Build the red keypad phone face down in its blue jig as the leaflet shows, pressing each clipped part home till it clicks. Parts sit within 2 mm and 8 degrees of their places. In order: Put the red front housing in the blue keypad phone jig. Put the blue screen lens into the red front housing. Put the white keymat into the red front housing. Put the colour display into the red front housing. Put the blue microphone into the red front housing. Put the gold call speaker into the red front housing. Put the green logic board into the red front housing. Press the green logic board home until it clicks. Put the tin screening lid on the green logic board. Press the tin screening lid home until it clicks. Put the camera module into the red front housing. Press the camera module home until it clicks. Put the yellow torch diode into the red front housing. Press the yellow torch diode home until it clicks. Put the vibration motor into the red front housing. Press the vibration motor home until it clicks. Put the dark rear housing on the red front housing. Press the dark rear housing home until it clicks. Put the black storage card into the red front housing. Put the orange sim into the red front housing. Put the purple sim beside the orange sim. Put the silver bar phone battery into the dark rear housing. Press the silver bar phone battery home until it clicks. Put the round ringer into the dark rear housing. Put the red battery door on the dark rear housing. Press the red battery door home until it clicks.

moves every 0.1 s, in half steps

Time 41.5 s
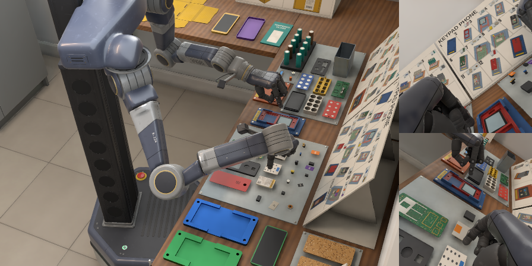C543 R534795528488599507541499591024t515520624i515574626m506543574r490540566l478539560e461770487 L544794590549582471429557541000t521456580i517452624m506456574r490460566l478462559e451795670

L454456569511502520500
L450456572511502521500e516468566
L450458572513502521500
L453460567513502519500
L457464561510502518500
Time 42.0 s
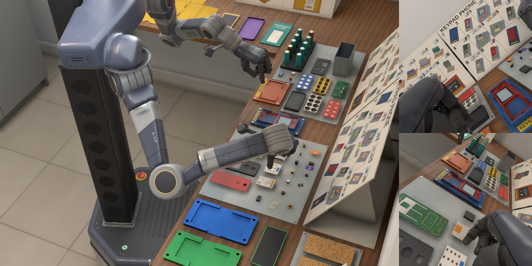C543 R534795528488599507541499591024t515520624i515574626m506543574r490540566l478539560e461770487 L531784609533592480421539548000t521456580i518452624m506456574r490460566l478462559e455787687

L465472548509502514500
L475480534506500511500
L487488517503500508500
hold
hold
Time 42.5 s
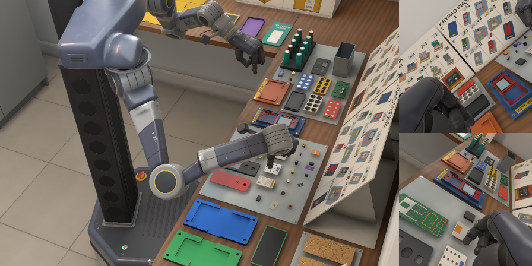C543 R534795528488599507541499591024t515520624i515574626m506543574r490540566l478539560e461770487 L526780615527595483419532550000t521456580i518452624m506456574r490460566l478462559e456782693

hold
L508508487498500494500
L522516471494498489500
L536526452490498484500
L546534436489498480500
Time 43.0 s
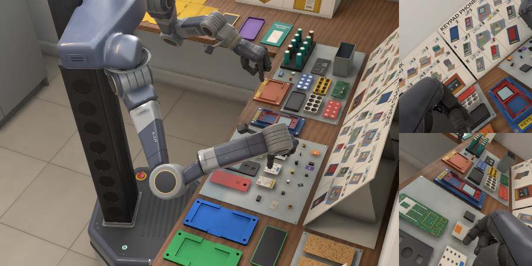C543 R534795528488599507541499591024t515520624i515574626m506543574r490540566l478539560e461770487 L533785607535591479422541547000t521456580i518452624m506456574r490460566l478462559e456786688

L553540427488498477500
L555542424485498475500
L552540428485498475500
L545536434487498479500
L532534451490500484500
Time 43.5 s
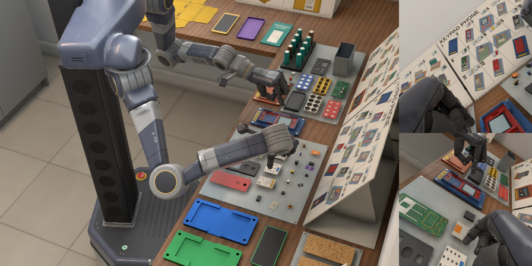C543 R534795528488599507541499591024t515520624i515574626m506543574r490540566l478539560e461770487 L547795587552580470431560540000t521456580i518452624m506456574r490460566l478462559e452796669

L521532470494500489500
L512534485
L504534492
L499520498
hold
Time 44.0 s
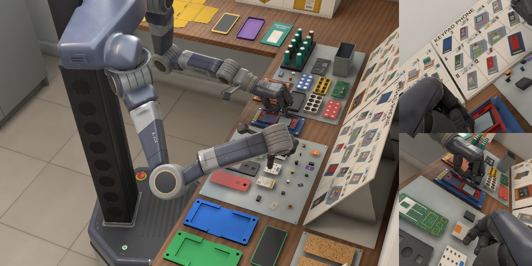C543 R534795528488599507541499591024t515520624i515574626m506543574r490540566l478539560e461770487 L550802584554578468433563539000t521456580i518452624m506456574r490460566l478462559e449797663

hold
L498502501
L498506501
hold
hold
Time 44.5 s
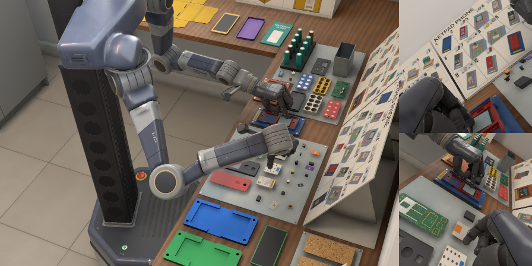C543 R534795528488599507541499591024t515520624i515574626m506543574r490540566l478539560e461770487 L550803584555578468433563539000t521456580i518452624m506456574r490460566l478462559e448798662

L497500503
hold
Li499500500
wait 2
L498502501
hold
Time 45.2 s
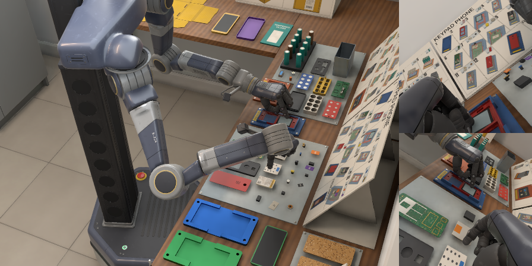C543 R534795528488599507541499591024t515520624i515574626m506543574r490540566l478539560e461770487 L549803584555578468433563539000t521456580i517452625m506456574r490460566l478462559e448797663

hold
L499500503
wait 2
L498500501
L496502499
L495502497
L495502497
L495502497
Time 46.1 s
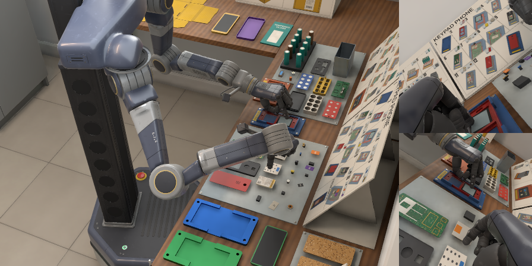C543 R534795528488599507541499591024t515520624i515574626m506543574r490540566l478539560e461770487 L549804583555578468433563539000t521456580i517451625m506456574r490460566l478462559e448798662

L495502497i500502499
L494502496
Li500503499
L497502499
hold
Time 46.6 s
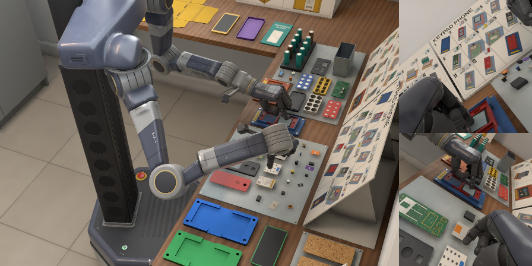C543 R534795528488599507541499591024t515520624i515574626m506543574r490540566l478539560e461770487 L548804582555578468433563539000t521456580i517451625m506456574r490460566l478462559e447798662

hold
L495484504i500503499
L491466511
L482454529504500505500i500501500
L470454548508500512500i500499500
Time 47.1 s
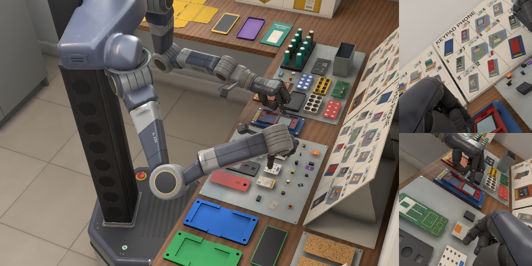C543 R534795528488599507541499591024t515520624i515574626m506543574r490540566l478539560e461770487 L547798585553579469432561540000t521456580i517454624m506456574r490460566l478462559e449797666

L458456563510502518500
L452456569511502520500
L450456572511502521500
L452458571511502521500e514466559
L453460567513502519500e513468551
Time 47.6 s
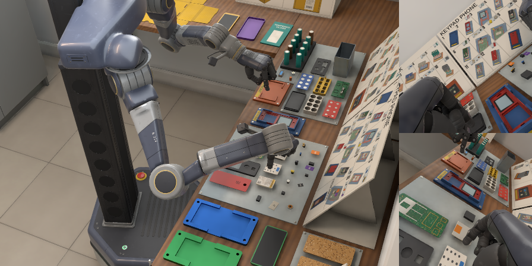C543 R534795528488599507541499591024t515520624i515574626m506543574r490540566l478539560e461770487 L534787604538590477423544546000t521456580i518455624m506456574r490460566l478462559e454788685

L457462561512502517500
L465470548509502514500i500498501
L475480534506502511500
L487488519
hold
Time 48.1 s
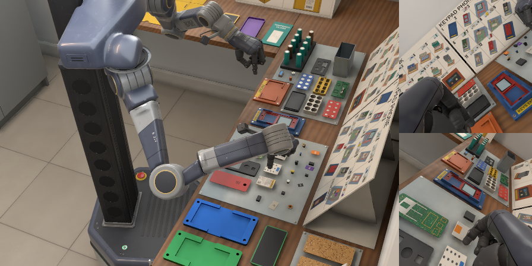C543 R534795528488599507541499591024t515520624i515574626m506543574r490540566l478539560e461770487 L526780615528595483420532550000t521456580i518453624m506456574r490460566l478462559e456782693

hold
hold
hold
hold
L508508487499498496500
L521518470495498491500
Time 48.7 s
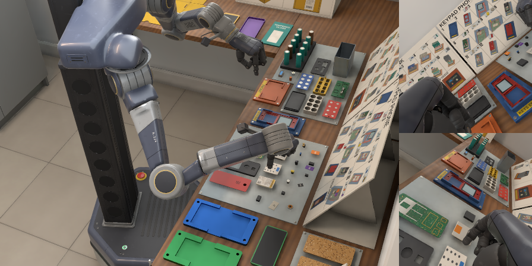C543 R534795528488599507541499591024t515520624i515574626m506543574r490540566l478539560e461770487 L528781613529594483420534549000t521456580i518453624m506456574r490460566l478462559e457783692

L536526450490500484500
L547534438487498481500
L552540428486498477500
L555540424485498475500
L552538428485498475500
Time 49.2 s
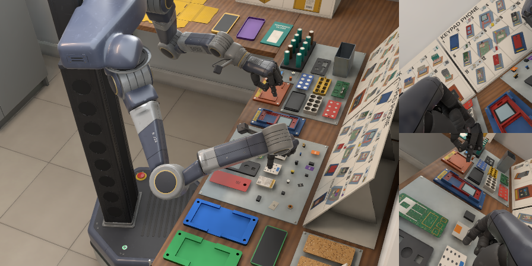C543 R534795528488599507541499591024t515520624i515574626m506543574r490540566l478539560e461770487 L542791594546584473427554543000t521456580i518453624m506456574r490460566l478462559e454792677

L545538434489498479500
L532534451490498484500
L519532470494500489500
L512534485
L504534492
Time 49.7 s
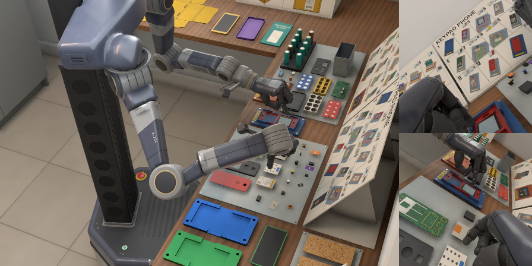C543 R534795528488599507541499591024t515520624i515574626m506543574r490540566l478539560e461770487 L549801584554578469433563540000t521456580i518453624m506456574r490460566l478462559e450797664

L499520498
hold
hold
L499504503
L499506503
hold
